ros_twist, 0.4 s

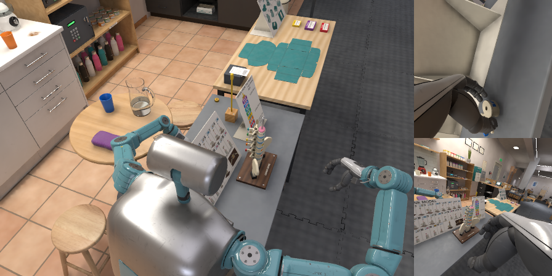R 491 -310 1118, -21 43 -88, 81 58 9, 53, tips 15 12 125, 24 81 125, 6 81 125. L 577 410 747, 47 -2 -88, 5 100 0, 49, tips 15 -15 124, 24 -78 125, 6 -78 125. Base. Camera -257 -397 1988, 54 45 -71, 61 -79 -4

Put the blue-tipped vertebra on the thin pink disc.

right_twist: {linear: {x: 0.000, y: 0.000, z: 0.000}, angular: {x: 0.00, y: 0.00, z: 0.00}}
right_gripper: {position: 0.053}
right_thumb: {thumb_x: 0.000, thumb_y: 0.000, thumb_z: 0.000}
right_index: {index_x: 0.000, index_y: 0.000, index_z: 0.000}
right_middle: {middle_x: 0.000, middle_y: 0.000, middle_z: 0.000}
left_twist: {linear: {x: 0.004, y: 0.001, z: -0.011}, angular: {x: 0.00, y: 0.00, z: 0.01}}
left_gripper: {position: 0.020}
left_thumb: {thumb_x: 0.000, thumb_y: -0.013, thumb_z: 0.000}
left_index: {index_x: 0.000, index_y: 0.009, index_z: -0.001}
left_middle: {middle_x: 0.000, middle_y: 0.009, middle_z: -0.001}
cmd_vel: {linear: {x: 0.000, y: 0.000}, angular: {z: 0.000}}
